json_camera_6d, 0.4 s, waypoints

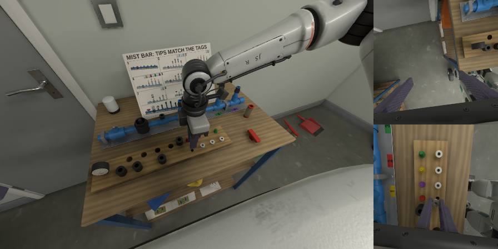R 21 67 469, 0 66 76, 24 73 -64, 18. L -444 153 233, 0 66 75, 95 -24 21, 128. Base. Head -18 49. Camera 465, 0 -66 -75
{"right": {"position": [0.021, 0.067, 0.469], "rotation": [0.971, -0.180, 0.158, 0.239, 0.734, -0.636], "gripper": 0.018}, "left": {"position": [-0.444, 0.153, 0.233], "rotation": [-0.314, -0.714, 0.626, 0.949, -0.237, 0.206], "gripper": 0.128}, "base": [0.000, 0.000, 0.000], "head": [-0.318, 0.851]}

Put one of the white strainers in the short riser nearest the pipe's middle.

{"right": {"position": [-0.014, -0.088, 0.475], "rotation": [0.971, -0.179, 0.158, 0.239, 0.730, -0.641], "gripper": 0.000}, "left": {"position": [-0.444, 0.153, 0.233], "rotation": [-0.314, -0.714, 0.626, 0.949, -0.237, 0.206], "gripper": 0.128}, "base": [0.000, 0.000, 0.000], "head": [-0.318, 0.851]}
